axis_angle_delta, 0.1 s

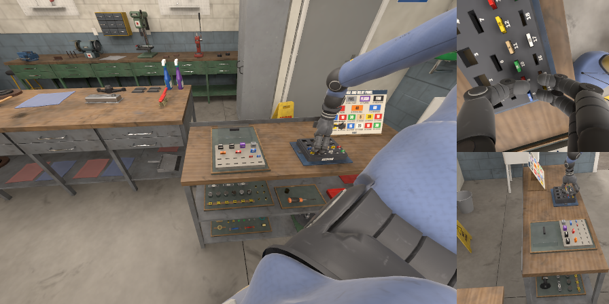R 373 -832 63, -6 3 -100, -58 81 6, 11, tips 0 -16 159, 15 17 161, -15 16 160. Base. Head -37 40. Camera 119 -58 611, 61 -46 -65, -61 -80 0

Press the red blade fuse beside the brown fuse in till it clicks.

position: 1.1 1.6 1.5; rotation: -0.44 -0.90 0.00 0.4; gripper: 2.4; thumb: 0.0 -1.4 0.9; index: 0.0 0.0 0.1; middle: 0.0 0.0 0.0
base: 0.0 0.0 0.0
head: 0.1 0.0
